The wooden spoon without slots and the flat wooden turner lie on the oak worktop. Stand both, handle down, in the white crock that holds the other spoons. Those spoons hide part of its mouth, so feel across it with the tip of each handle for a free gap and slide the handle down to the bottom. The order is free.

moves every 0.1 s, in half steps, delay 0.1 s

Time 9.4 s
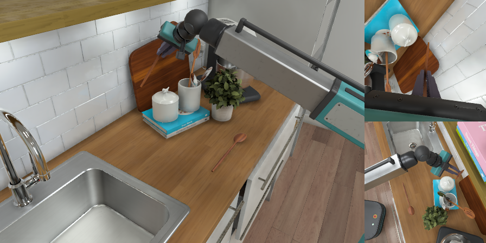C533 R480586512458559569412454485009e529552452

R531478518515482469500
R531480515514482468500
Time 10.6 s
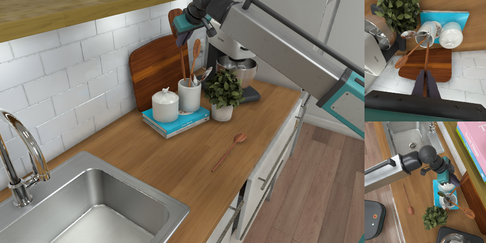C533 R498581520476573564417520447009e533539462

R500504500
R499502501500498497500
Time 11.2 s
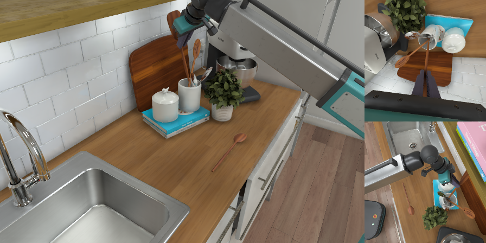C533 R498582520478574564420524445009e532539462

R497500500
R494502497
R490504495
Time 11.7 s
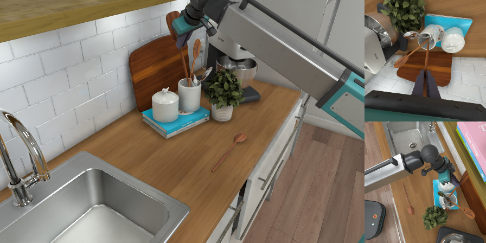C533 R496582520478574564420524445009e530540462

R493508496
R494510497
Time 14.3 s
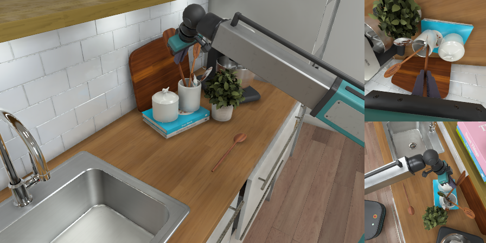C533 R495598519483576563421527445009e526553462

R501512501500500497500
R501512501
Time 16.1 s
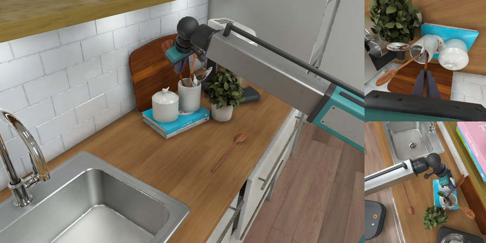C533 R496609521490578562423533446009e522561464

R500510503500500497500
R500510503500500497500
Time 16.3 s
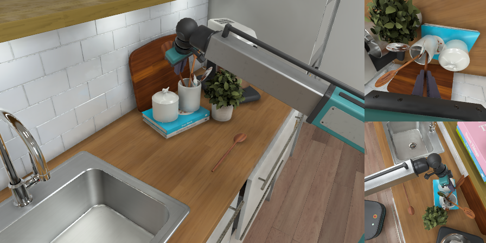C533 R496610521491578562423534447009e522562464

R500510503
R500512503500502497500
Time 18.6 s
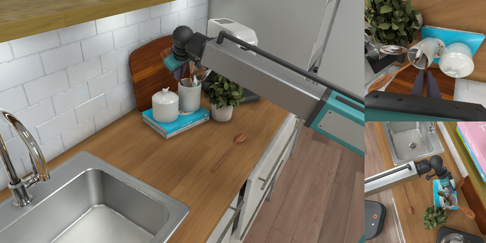C533 R496617523496578562424538447029e519567466

hold
R500498500
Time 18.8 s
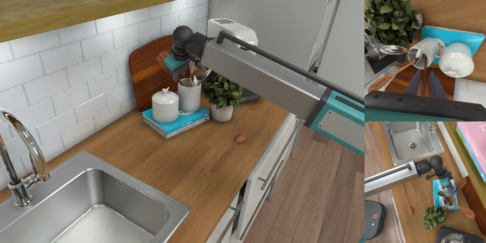C533 R496617523496578562424538447029e519568466

R500486489
R502470476
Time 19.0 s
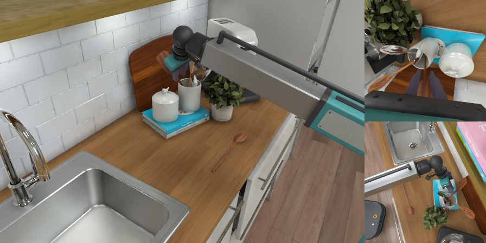C533 R496617523496578562424537447029e519567465

R505454462
R510444452
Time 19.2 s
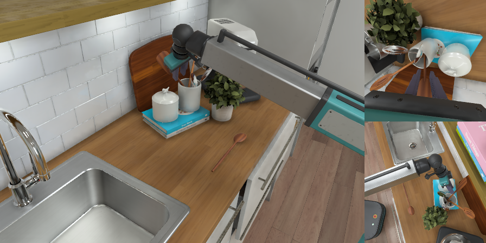C533 R497613519496578562424537447029e520562462

R513448449
R513456455
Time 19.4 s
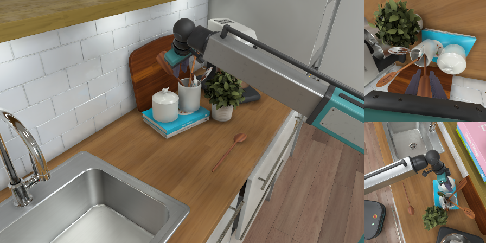C533 R498607514496578562424537447029e521557456

R509476472
hold
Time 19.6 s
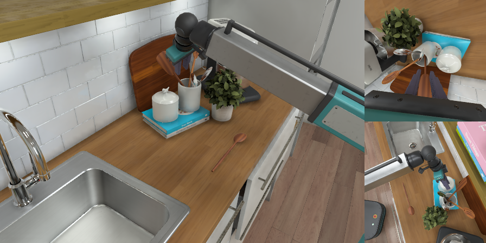C533 R499602510496578562424537447029e522555453

hold
hold
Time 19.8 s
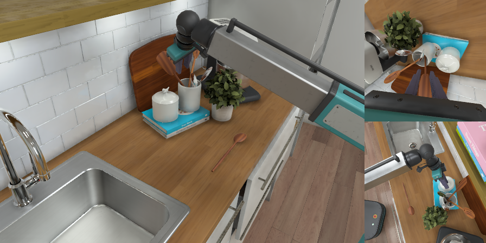C533 R499602509496578562424537447029e522555453

R506490486497504508510
R514480474492508515500
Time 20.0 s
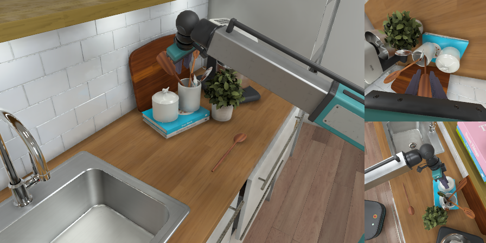C533 R499602509496579562423537448029e523554453

R527484461491510522500
R534496457488514528500
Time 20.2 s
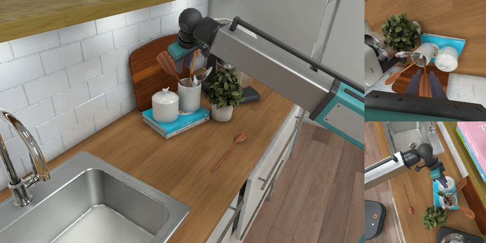C533 R501600505492580559419530449039e528551450

R540508457486516532500
R539516460485516531500
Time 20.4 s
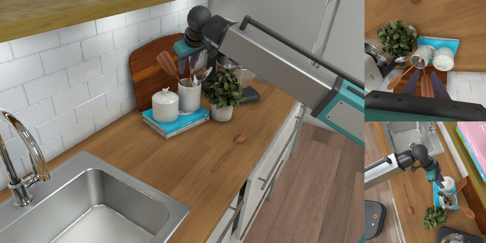C533 R505600500486581556414518453039e537551448

R539522466484516529500
R538526470481516526500
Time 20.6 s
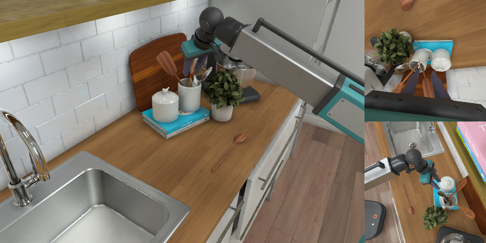C533 R510602496480583553410506457039e545553446

R538530473479516525500
R536534474477516525500
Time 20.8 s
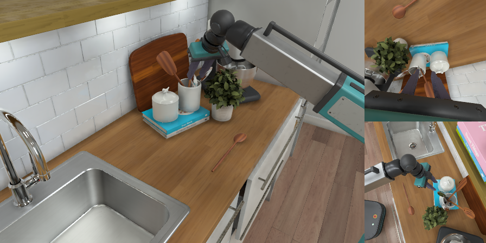C533 R514605493475584548407494463039e552555446

R535538476475516523500
R536540480474516522500
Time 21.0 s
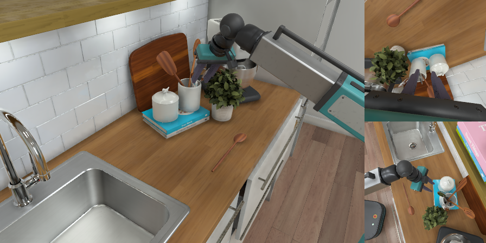C533 R518609491470585542406482470039e559558447

R533540480473516518500
R533542480471516516500
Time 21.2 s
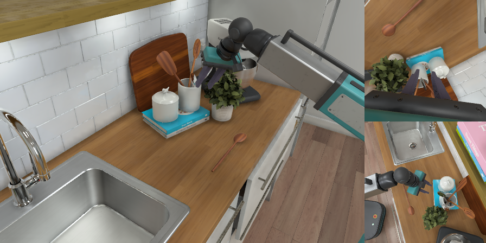C533 R521613488465587536407472478039e565561449

R533544480470516515500
R535544478468514513500
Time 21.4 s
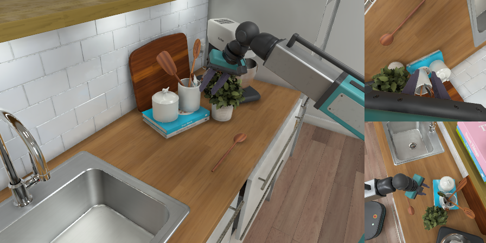C533 R525618486462588529407465487039e570565451

R533544477467514512500
R533544474467516509500
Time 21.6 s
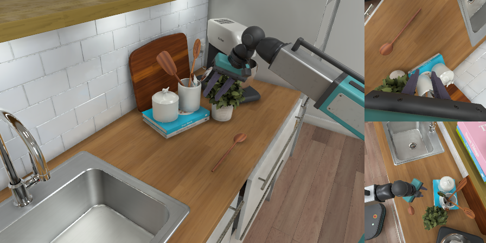C533 R529622484459589520409459496039e575568454

R535542476467516506500
R536540477467516503500
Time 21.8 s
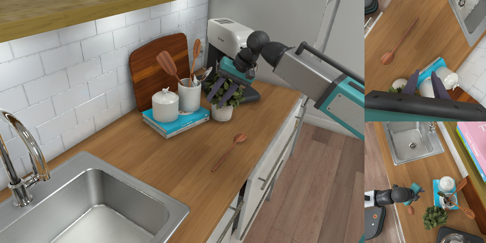C533 R532627481458590512410457507039e580572456

R538540476466514499500
R538538476465514497500
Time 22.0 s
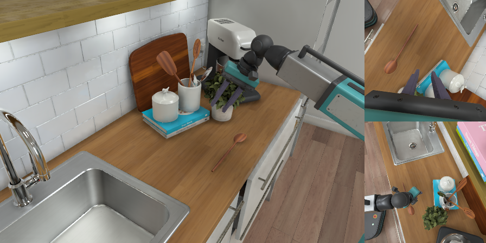C533 R536631479457590504411457517039e583575459

R536536477465514495500
R537536481466514493500
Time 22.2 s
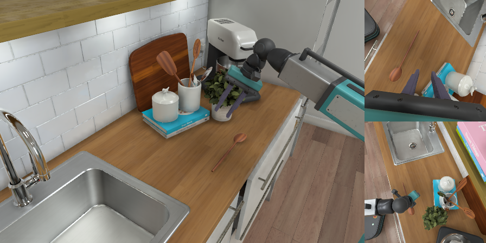C533 R540635476458591494412461527039e586579463

R534534484466514490500
R534534484466514488500
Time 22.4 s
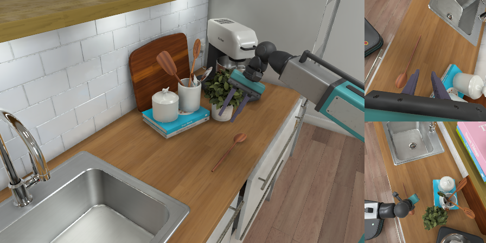C533 R544639474460590485413467536039e588582467

R533534485469512485500
R531534490469512485500
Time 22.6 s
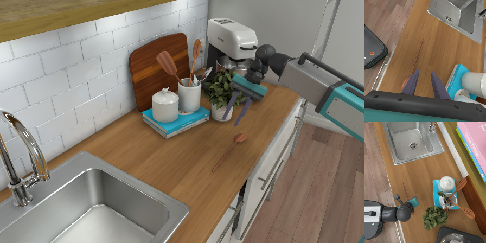C533 R548643472463590476413477544039e588585471

R526534492472510485500
R521530494476508487500
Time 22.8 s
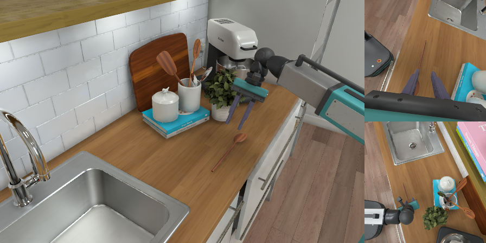C533 R551646471467589467414487550039e588589475

R514526495482506490500
R507520496488504493500
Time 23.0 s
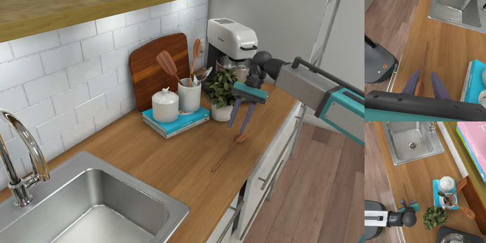C533 R553650471470587461415495553039e588592478

R503514497493502496500
R500506497496502498500
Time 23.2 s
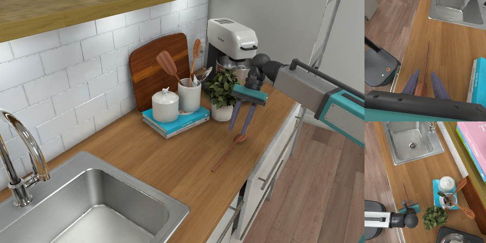C533 R553652470472586458416499554039e587594480

R500502500
hold
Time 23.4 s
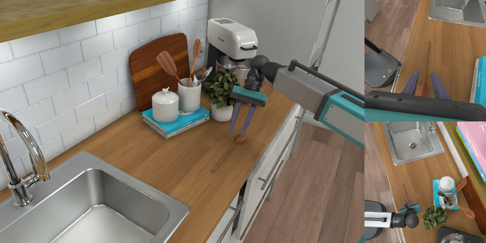C533 R554652470472586457416500555039e588595480

hold
hold
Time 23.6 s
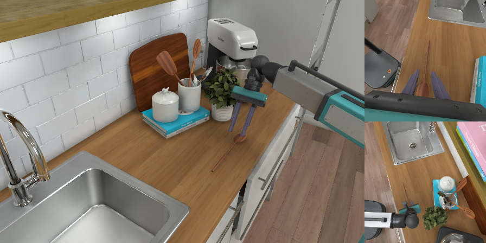C533 R554652470472586457416500555039e588595480

R496514496
R493530493
R490542490
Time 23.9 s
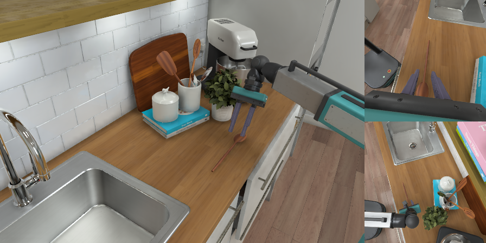C533 R553654470472586457416500555039e587597479

R492546491500502500500
R493540493
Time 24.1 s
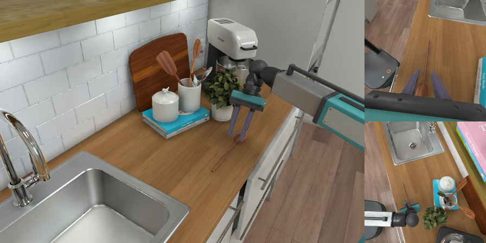C533 R552659469472586457416500555039e586602478

R496534493
R497524494
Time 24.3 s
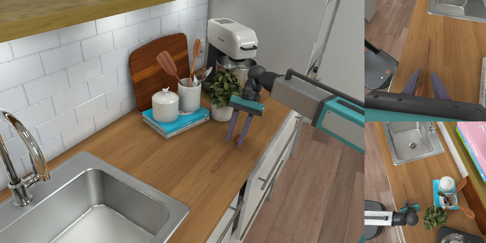C533 R551663468471586457417500556039e586605477

R499514496
R499506499
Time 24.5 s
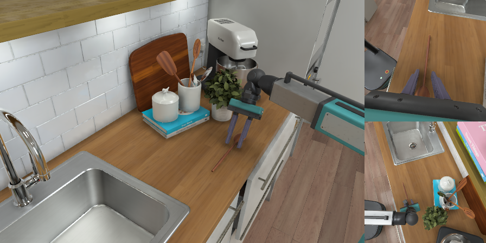C533 R551666467471586457417500556039e586606477

hold
R500500500501500499460
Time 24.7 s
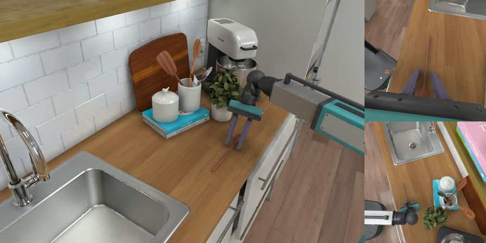C533 R551666467471586457417500556039e586607477

R500500500
R500500500500500500500
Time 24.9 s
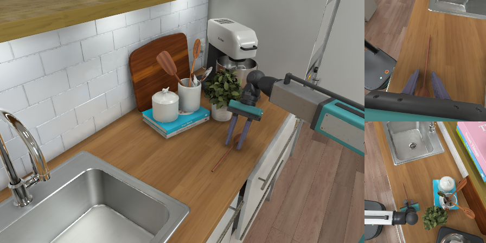C533 R551666467472586458417500556039e586606477

hold
hold
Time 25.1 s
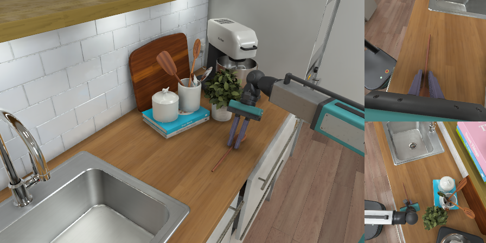C533 R551666467472586458417500556009e586606477

hold
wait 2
R493476498505498506500
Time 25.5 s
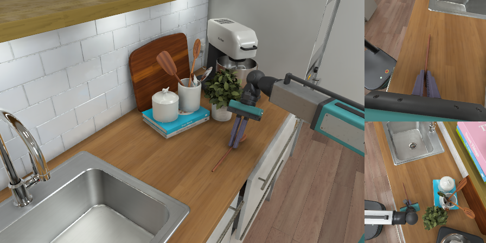C533 R551666467472586458417500555009e586606477

R485450495512494510500
R476430492521492516500
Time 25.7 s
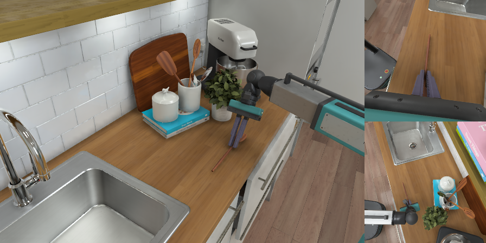C533 R550663467470586460416496555009e586602474

R468420492525490521500
R466416493526490522500
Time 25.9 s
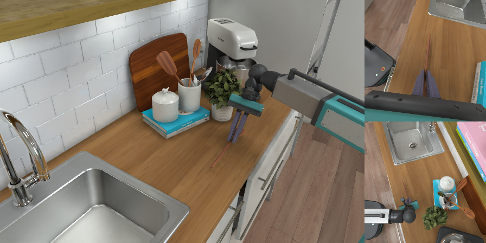C533 R547655466466588466415486551009e587594469

R466420496528488521500
R470424500529486519500
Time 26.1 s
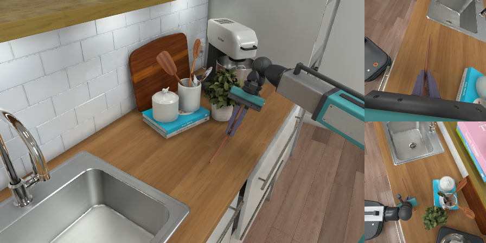C533 R544646465460588473415475545009e587587464

R476428506531486518500
R478430512531486515500
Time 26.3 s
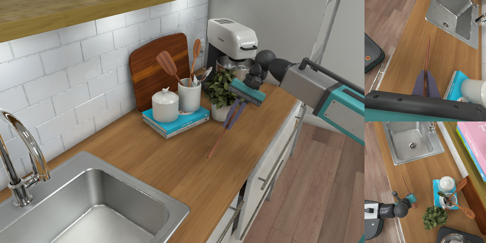C533 R541638466455587481414464537009e588581459

R480432519531484512500
R481432526531482509500
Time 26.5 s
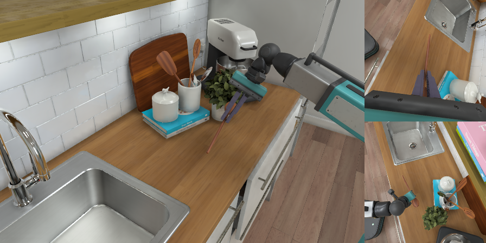C533 R538631467452587488415456528009e588575456

R485434533532482508500
R483434540532482505500
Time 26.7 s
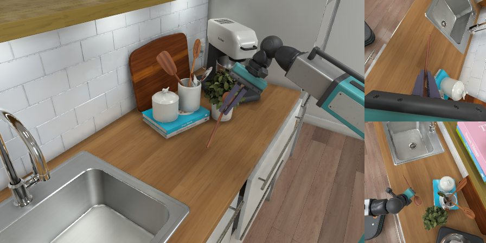C533 R536623470449586495415451517009e588569455

R480432549532482505500
R475430559532482505500
